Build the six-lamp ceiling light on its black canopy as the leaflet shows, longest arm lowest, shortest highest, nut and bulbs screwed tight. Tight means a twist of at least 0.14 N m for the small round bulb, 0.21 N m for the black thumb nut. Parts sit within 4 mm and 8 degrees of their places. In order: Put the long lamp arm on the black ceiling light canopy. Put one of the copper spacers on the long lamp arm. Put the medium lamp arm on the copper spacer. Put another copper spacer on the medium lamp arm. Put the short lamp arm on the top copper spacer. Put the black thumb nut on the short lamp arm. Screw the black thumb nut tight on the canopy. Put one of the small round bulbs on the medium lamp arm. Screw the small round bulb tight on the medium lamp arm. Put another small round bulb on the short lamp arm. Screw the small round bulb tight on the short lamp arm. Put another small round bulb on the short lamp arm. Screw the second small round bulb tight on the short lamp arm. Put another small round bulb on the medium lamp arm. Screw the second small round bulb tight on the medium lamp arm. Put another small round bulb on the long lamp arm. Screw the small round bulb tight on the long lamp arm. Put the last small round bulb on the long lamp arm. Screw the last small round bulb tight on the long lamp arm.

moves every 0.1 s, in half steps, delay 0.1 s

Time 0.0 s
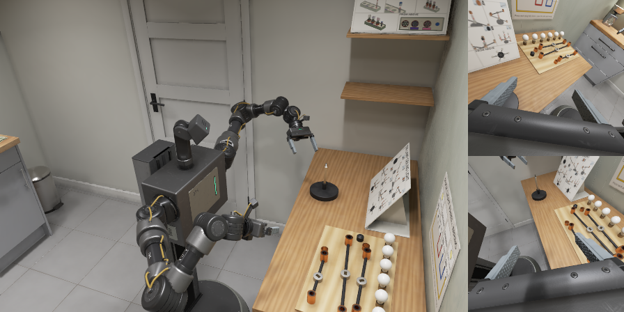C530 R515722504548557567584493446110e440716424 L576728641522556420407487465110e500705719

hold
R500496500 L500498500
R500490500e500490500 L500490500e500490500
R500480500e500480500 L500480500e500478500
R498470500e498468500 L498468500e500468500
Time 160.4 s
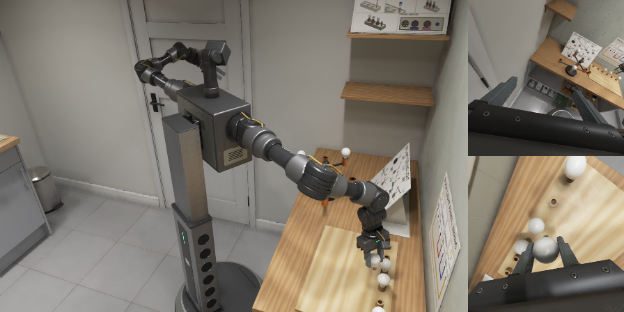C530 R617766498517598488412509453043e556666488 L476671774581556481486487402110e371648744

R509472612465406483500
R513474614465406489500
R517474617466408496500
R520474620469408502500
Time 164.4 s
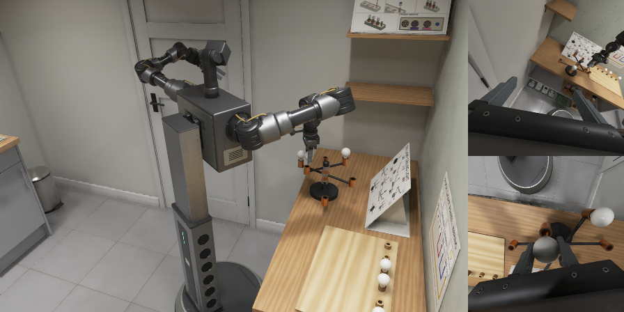C530 R580739643500600500496500600043e598643592 L476671774581556481486487402110e371648744

R492510500500478500500
R496510499500488500500
R500512498
R500512498
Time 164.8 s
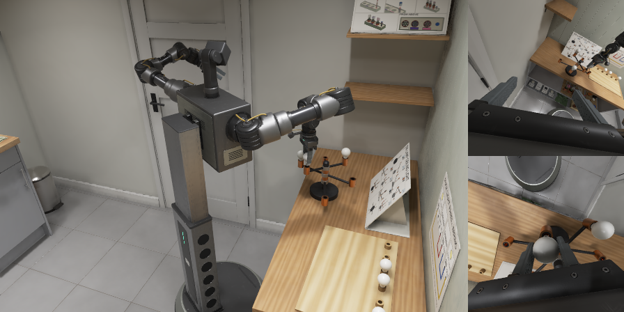C530 R579741643500600500481500598043e598644593 L476671775581556481486487402110e371648744

R500512500
R500510500
R500512498
R500512498
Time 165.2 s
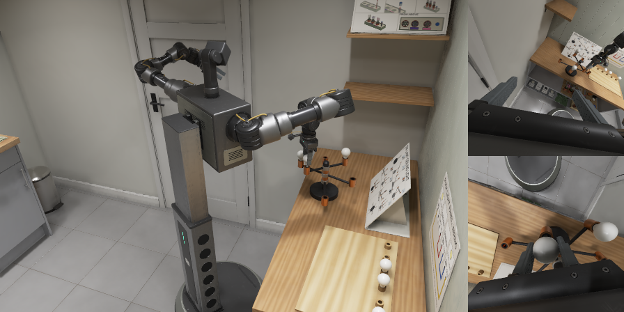C530 R579744643500600500481500598043e599646593 L476671774581556481486487402110e371648744

R500512500
R500510500500498498500
R500500500500500500500
R500500498
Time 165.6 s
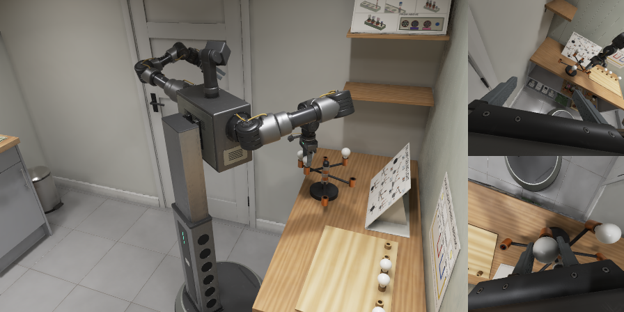C530 R579745643500600500480500598043e599647594 L475671774581556481486487402110e371648744

hold
hold
hold
hold
R502500498500504500500
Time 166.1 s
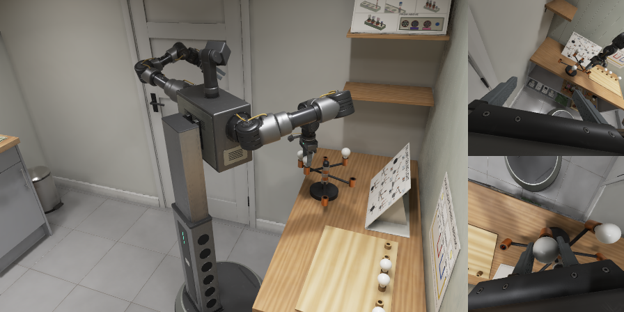C530 R579745643500600500481500598043e599647593 L476671775581556481486487402110e371648744

R502500498500530498500
R502500498500562498500
R502500498500592500500
R502500498502610500500
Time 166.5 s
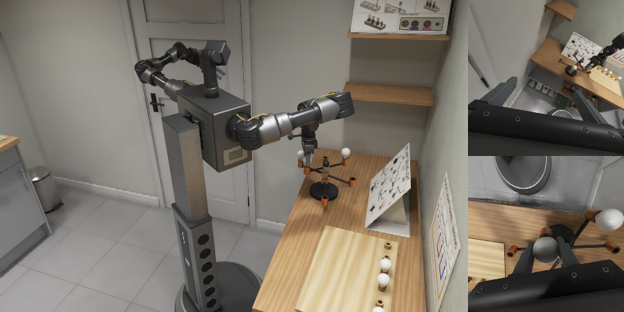C530 R579745643500600500511500599043e599648593 L476671775581556481486487402110e371648744

R501502496502620500500
R501502496500622500500e503508494
R501502496500620500500
R501502496500618498500e500494500
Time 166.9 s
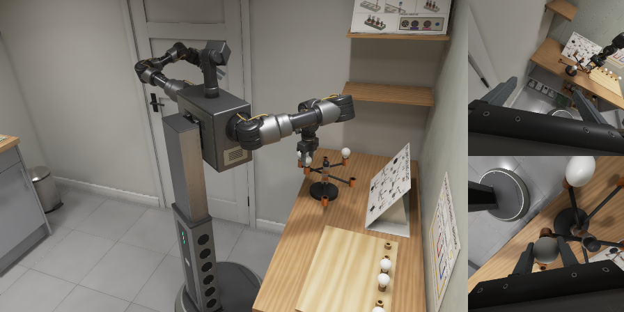C530 R579745643500600500583500556043e600651592 L476671775581556481486487402110e371648744

R501502496500620498500e497488506
R501502496500620500500
R499502496500622500500
R499502496500620500500e500506500
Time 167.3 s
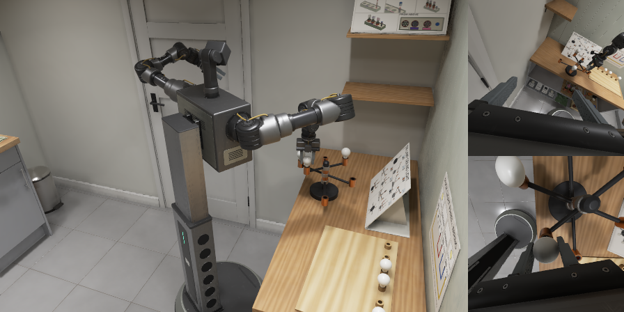C530 R579746643500600500596500473043e600651592 L476671775581556481486487402110e371648744

R499502496500618500500e497488504
R499502496500618500500
R498502498500622500500
R498502498500620500500e502512498
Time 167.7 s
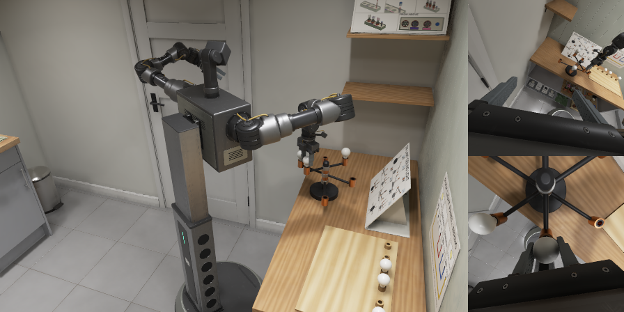C530 R579746643501600500541500409043e600651592 L476671775581556481486487402110e371648744

R496502497500618500500e500492502
R496502497500622500500e497488506
R498502500500620500500
R498502500502620500500
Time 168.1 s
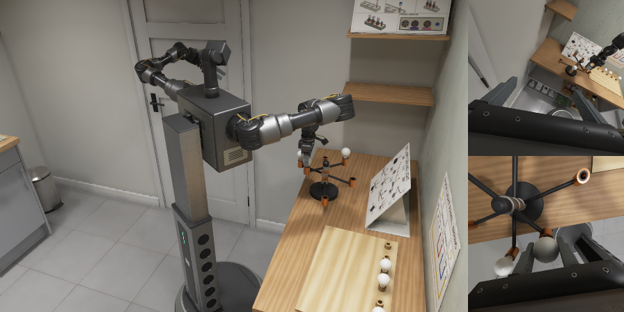C530 R579746643501600500456500410043e599651593 L476671775581556481486487402110e371648744

R498502500502618500500e503506494
R498502500502620500500e497488504
R498502500500620500500
R500502500500620500500e500502502
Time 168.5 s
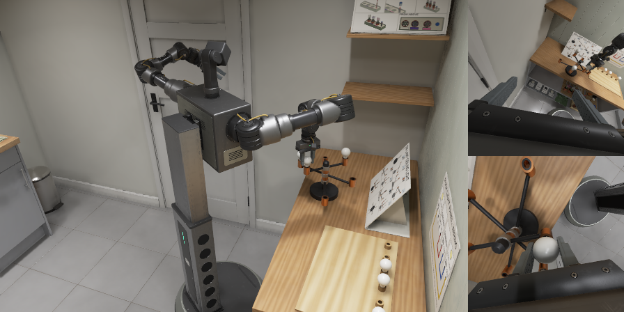C530 R579746643500600500403500476043e600651592 L476671774581556481486487402110e371648745

R500502500500620500500
R500502500502614500500
R500502500502586500500
R500502500500554500500
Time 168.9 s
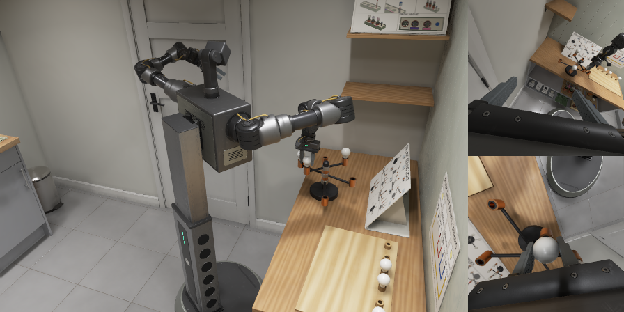C530 R579746643500600500417500556043e600653592 L476671774581556481486487402110e371648745

R500502500500526500500
hold
hold
R502502500500498500511
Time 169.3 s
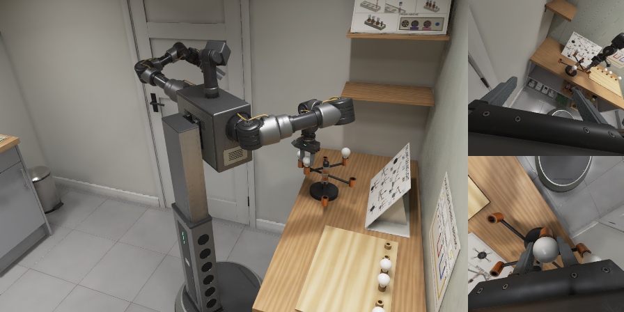C530 R579746643500600500428500569043e600654592 L476671774581556481486487402110e371648744

hold
R500500500
hold
R500498500500494500500
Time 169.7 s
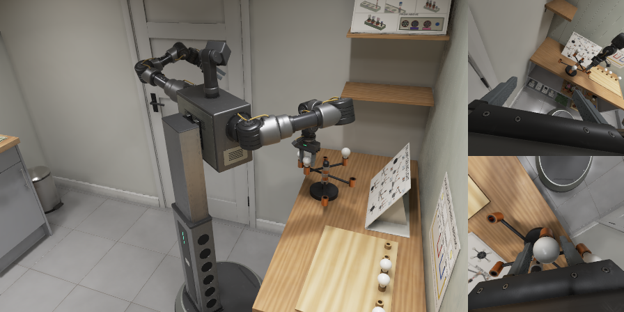C530 R579746643500600500428500569054e600654592 L476671774581556481486487402110e371648744

R500500500500468500500
R500500500500438500500e500488500
R500500500500410500500
R500500500500390500500
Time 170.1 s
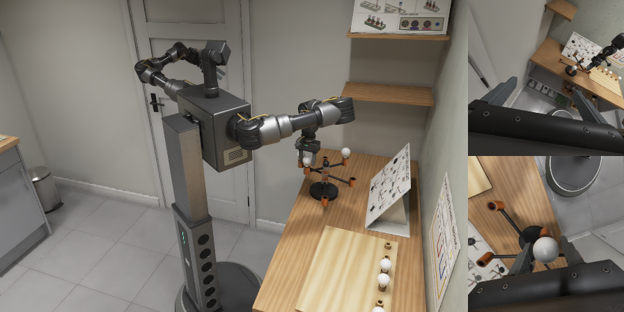C530 R579746643500600500410500543054e600653592 L476671774581556481486487402110e371648744

R498500500500384500500e497486504
R500500500500380500500
R500500500500380500500
R500500500500380500500e495482507
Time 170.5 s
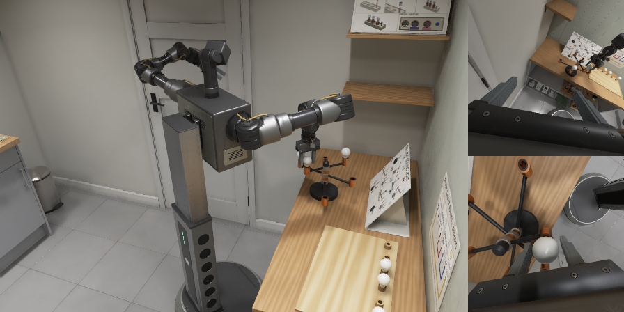C530 R579746643500600500408500460054e599650593 L476671774581556481486487402110e371648744

R500500498500382500500
R500498500500382500500
R500498500500380500500
R500500500500380500500e494484509
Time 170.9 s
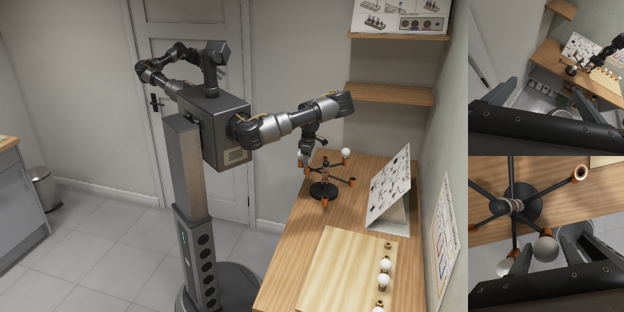C530 R579746643500600500472500404054e599647594 L476671774581556481486487402110e371648744

R500500498500380500500
R500500500500380500500
R500500500500380500500e495484507
R500500500500382500500
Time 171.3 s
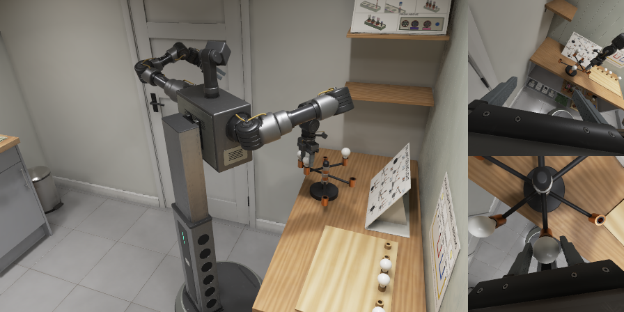C530 R579746643500600500556500417054e598645595 L476671774581556481486487402110e371648744

R500500498500380500500
R498500500502382500500e495484503
R500500500502380500500
R500498500500386500500
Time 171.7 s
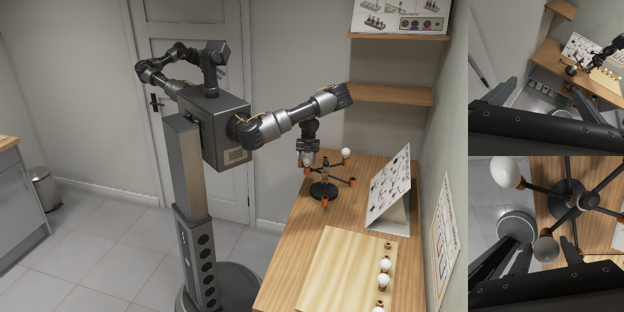C530 R579746643500600500599500489054e597641596 L476671774581556481486487402110e371648744

R500498500500412500500
R500500500500448500481
R500502498500474500500
hold
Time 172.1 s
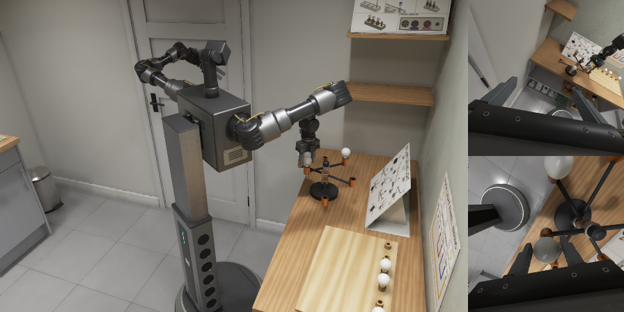C530 R579746643500600500590500543053e596639597 L476671774581556481486487402110e371648744

hold
hold
hold
R500500500500532500500e500498500
R500500500500564500500
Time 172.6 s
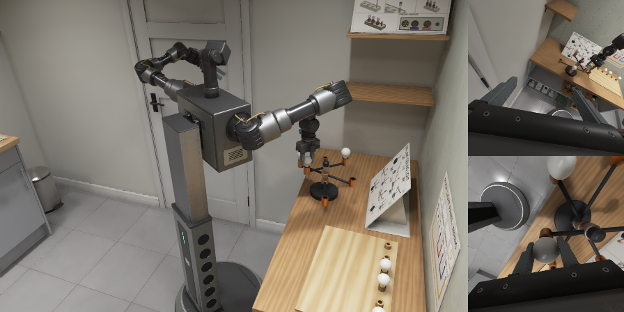C530 R579746643500600500591500542043e596639597 L476671775581556481486487402110e371648744

R498500498500590500500
R498500498500606500500
R498500498500612500500e505512493
R498500498500614500500
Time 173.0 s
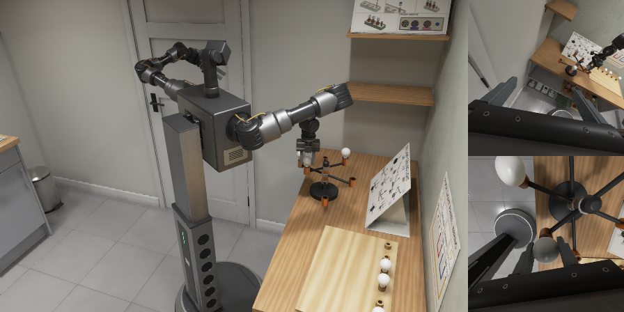C530 R579746643500600500597500475043e597641596 L476671775581556481486487402110e371648744

R498500498500616500500
R498500498500616500500e505514493
R498500498500614500500
R498500498500616500500
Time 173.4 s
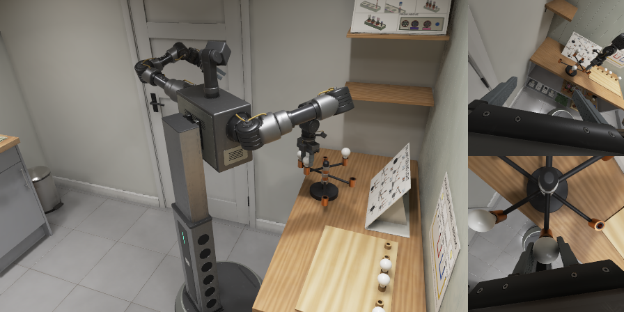C530 R579746643500600500546500411043e598644595 L476671775581556481486487402110e371648744

R498500500500616500500e502510498
R496500499500614500500
R496500499500614500500
R498500500500616500500
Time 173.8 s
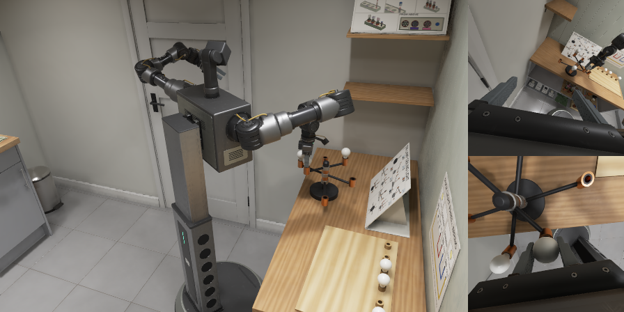C530 R579746643501600500464500407043e598647594 L476671774581556481486487402110e371648744

R498500500500616500500e505512493
R498500500502614500500
R498500500502598500500
R498500500500582500500e503508496
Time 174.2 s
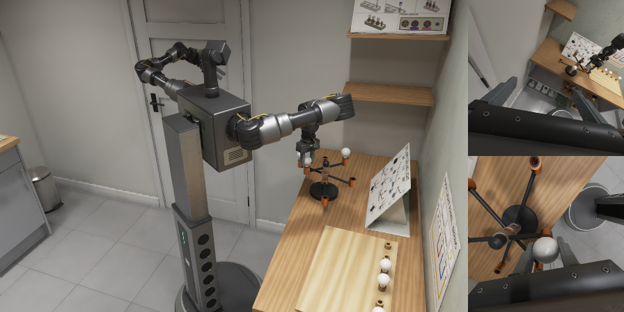C530 R579747643500600500407500463043e599650593 L476671774581556481486487402110e371648744

R498500500500564500500
R498500500500554500500
R498500500500540500500
R498500500500530500500
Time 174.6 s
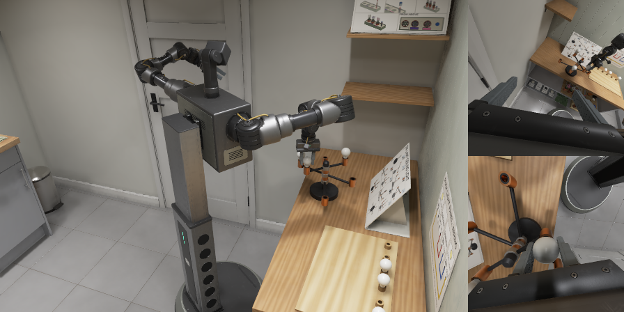C530 R579747643500600500400500507043e600652593 L476671774581556481486487402110e371648744

R498500500500518500500
hold
hold
R498500498500504500520
hold
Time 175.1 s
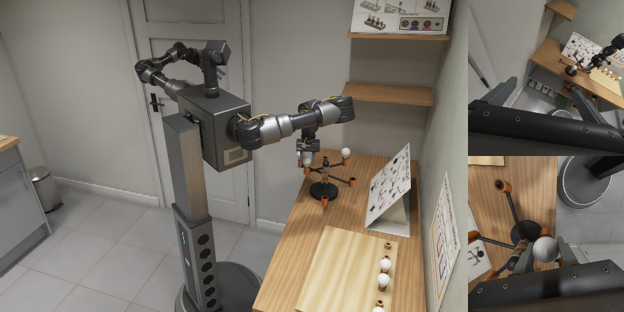C530 R579747643500600500401500516043e600653592 L476671775581556481486487402110e371648744

hold
hold
R500496500
R500486500
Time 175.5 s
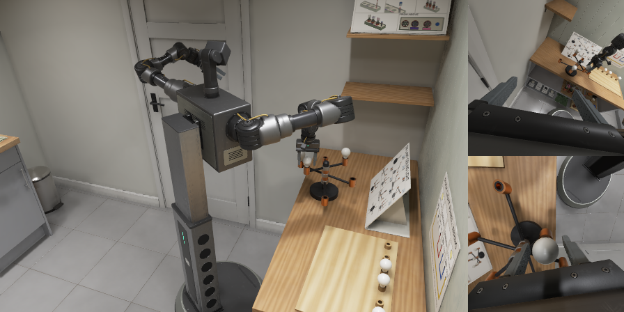C530 R578747643500600500402500518063e600653592 L476671774581556481486487402110e371648744

R500470500
R500442500e491440494
R503420496e483412491
R519422477498496498500e488422469
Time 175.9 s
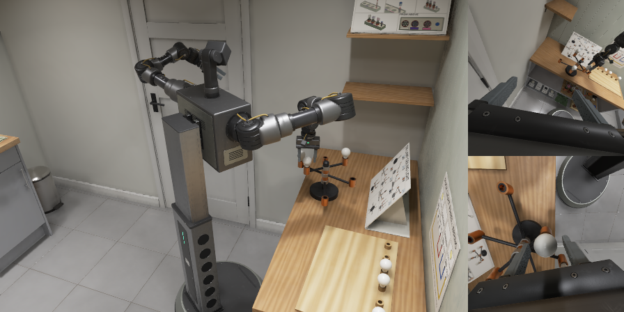C530 R579740643500600500402500518063e599647591 L476671774581556481486487402110e371648744

R540440453500492492500e497450442
R560478428501488484500e504478425
R576514411502484476500
R580530401504484468500
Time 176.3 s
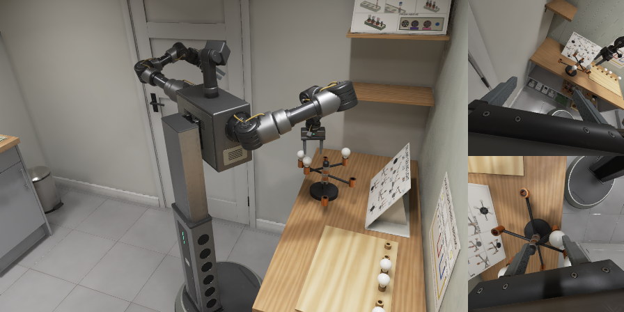C530 R586728635507600500401507513063e598635581 L475671775581555481486487402110e371648744

R576530398505484462500
R570528399503484462500e503532399
R565528394501486464500e495534395
R558526389493488470500
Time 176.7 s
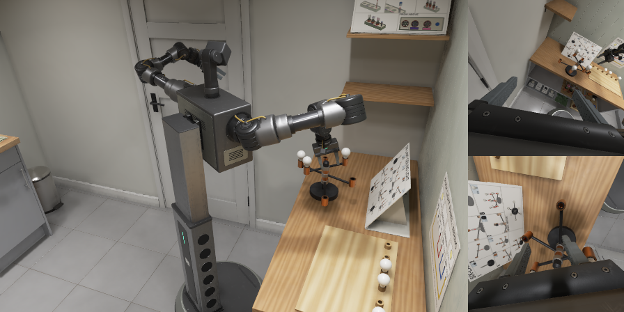C530 R602734613531595506405531502063e600641560 L476671774581556481486487402110e371648745

R550526385488488477500
R543528382482490486500
R535528378477492492500
R528526375476492496500
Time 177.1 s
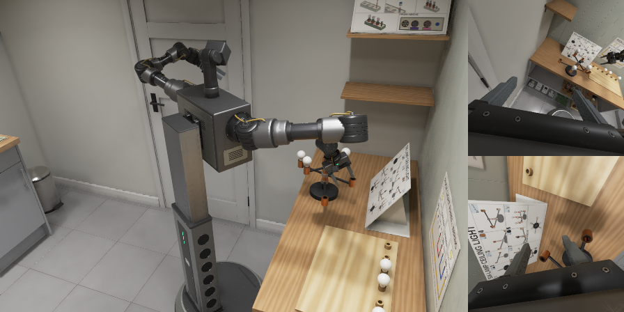C530 R613740589546589502412546490063e596649537 L476671774581556481486487402110e371648744

R519524375478494496500
R512524374478494498500
R506526373476492499500
R499528374475492501500
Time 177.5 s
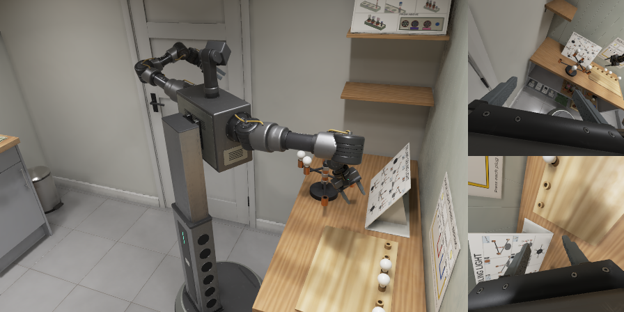C530 R618745563548587490414545478063e586657516 L476671774581556481486487402110e371648744

R494528373475492501500
R487526375477492502500
R480528378477492504500
R472530379477492506500
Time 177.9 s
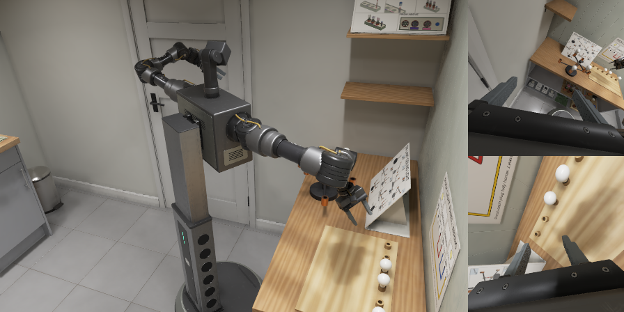C530 R617751536548585478415539465063e570665498 L476671774581556481486487402110e371648744

R466530380476490508500e413520443
R466530378478490510500
R467532376477490514500
R470534380477490514500
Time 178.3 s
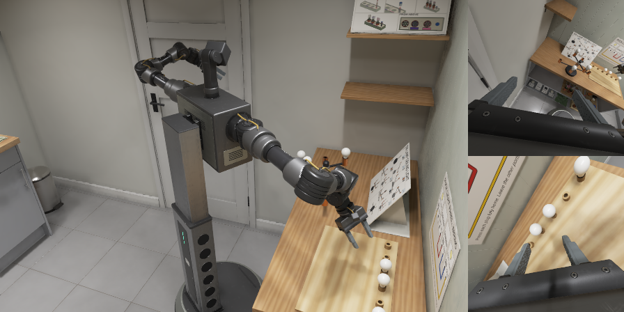C530 R611758510544583467415527454063e552669486 L476671774581556481486487402110e371648745

R472534381477490512500
R476534381478488510500e445500479
R476534381478488508500e450500482
R478536382479486504500e459498488
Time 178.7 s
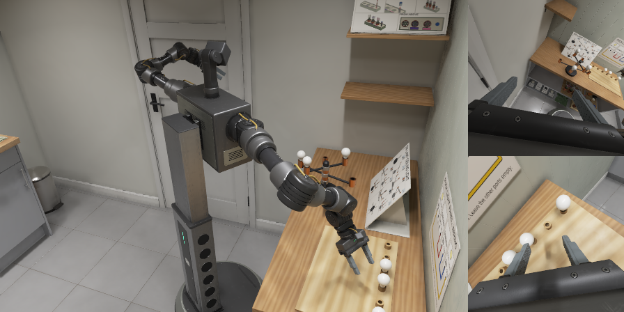C530 R605765484539581457417511445063e539670480 L476671774581556481486487402110e371648745

R482536389482486501500e477496494
R489538417486490499500e512492502
R500536457492494500500e542492512
R507526487e541494512
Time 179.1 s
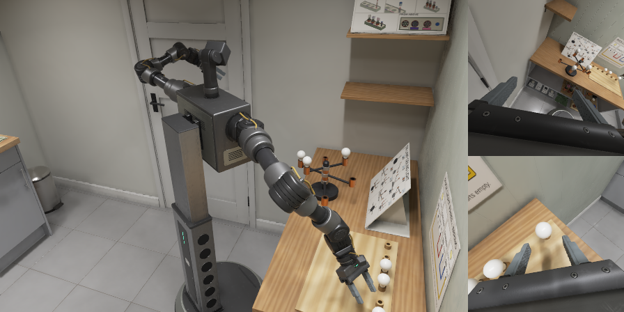C530 R601773461542575449422501437063e535669479 L475671774581556481486487402110e371648745

R507514495e527498509
Re515496505
hold
hold
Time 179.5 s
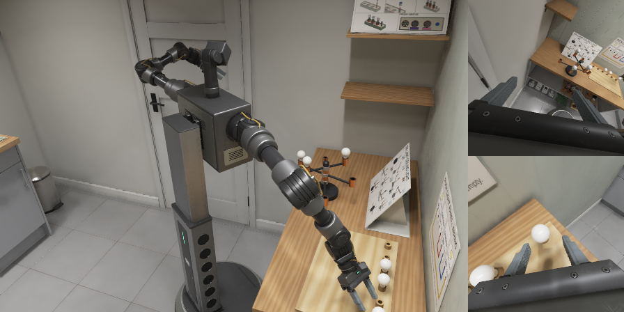C530 R602777459542575449423499436063e542668481 L476671775581556481486487402110e371648745

hold
hold
hold
hold
